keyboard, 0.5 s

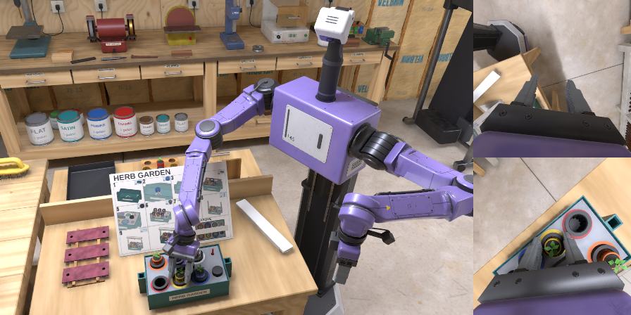R -137 1053 807, -10 93 -36, -96 0 27, 43. L 308 839 677, 0 100 0, -27 0 -96, 54. Base. Camera 1152, 2 59 81, 100 -4 0

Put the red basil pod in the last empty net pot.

R> a1 r45 w4
